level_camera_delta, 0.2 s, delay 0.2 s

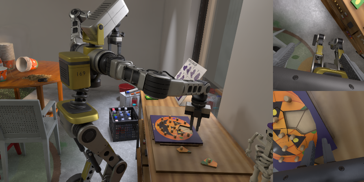R 308 478 831, 0 100 0, 96 0 -28, 18. L -141 239 1369, 0 100 0, 61 0 -79, 110. Base. Camera 549, 2 34 94, 100 -6 0

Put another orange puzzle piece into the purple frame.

R511501392500500500500 L500500500 B500500500
